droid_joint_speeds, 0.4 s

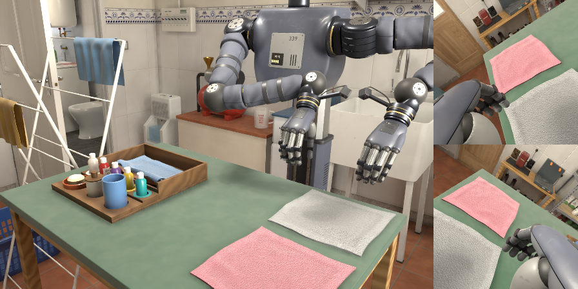R joints 53 -14 -90 100 14 -107 101, 352 204 151, 4 13 -99, 100 -1 4, 59, tips 15 10 124, 21 84 125, 4 83 126, -12 84 122, -28 86 109. L joints 68 107 -100 134 43 -28 54, 355 379 154, 4 -14 -99, -100 1 -4, 59, tips 15 -10 124, 21 -83 126, 4 -84 125, -12 -85 121, -27 -86 109. Torso joints 811. Base. Camera 1237 634 507, -73 -61 -32, -64 77 -1

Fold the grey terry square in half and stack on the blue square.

[-0.07, 0.02, -0.07, -0.10, -0.07, 0.13, 0.02, 0.39, 0.000, 0.000, 0.000, 0.000, 0.000, 0.000, 0.000, 0.000, 0.000, 0.000, 0.000, 0.000, 0.000, 0.000, 0.000, 0.04, -0.11, -0.21, -0.11, -0.31, 0.08, 0.23, 0.39, 0.000, 0.000, 0.000, 0.000, 0.000, 0.000, 0.000, 0.000, 0.000, 0.000, 0.000, 0.000, 0.000, 0.000, 0.000, 0.000, 0.000, 0.000, 0.000]
